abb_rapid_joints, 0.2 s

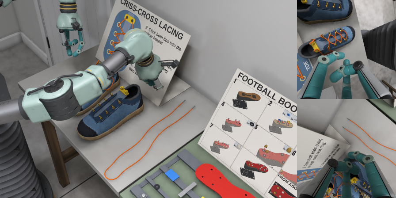R joints 107 27 -100 53 -102 86 -26, 721 -226 160, 37 17 -91, -82 -40 -41, 15, tips 0 24 113, 10 6 146, -10 6 146. L joints 105 23 -85 83 -93 108 -120, 490 25 189, -18 -34 -92, -82 -46 33, 21, tips 0 -28 101, 12 -7 146, -12 -7 147. Torso joints 203. Base. Camera 287 -1073 1000, 31 65 -70, 90 -43 0
T_ROB_R: MoveAbsJ [106.6,27.1,-100.5,52.8,-101.7,86.0,-25.6], vmax, fine, tool0;
T_ROB_R: g_MoveTo 15.5;
T_ROB_R: Set_thumb [0.0,23.8,113.0];
T_ROB_R: Set_index [9.8,6.2,146.2];
T_ROB_R: Set_middle [-10.1,6.1,146.4];
T_ROB_L: MoveAbsJ [105.4,23.0,-85.0,83.0,-93.1,108.4,-119.6], vmax, fine, tool0;
T_ROB_L: g_MoveTo 21.1;
T_ROB_L: Set_thumb [0.0,-27.9,100.6];
T_ROB_L: Set_index [12.1,-7.0,146.2];
T_ROB_L: Set_middle [-12.1,-6.6,146.8];
Set_torso [203.3];
Set_base [0.0,0.0,0.0];

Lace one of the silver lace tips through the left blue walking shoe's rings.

T_ROB_R: MoveAbsJ [105.9,27.6,-99.9,52.2,-101.6,84.7,-25.7], vmax, fine, tool0;
T_ROB_R: Set_thumb [0.0,23.8,114.0];
T_ROB_R: Set_index [9.7,6.1,146.2];
T_ROB_R: Set_middle [-10.0,6.2,146.4];
T_ROB_L: MoveAbsJ [105.7,22.4,-85.5,82.1,-92.9,109.3,-120.0], vmax, fine, tool0;
T_ROB_L: g_MoveTo 20.9;
T_ROB_L: Set_thumb [0.0,-27.6,100.7];
T_ROB_L: Set_index [12.2,-7.1,146.2];
T_ROB_L: Set_middle [-12.6,-6.6,146.7];
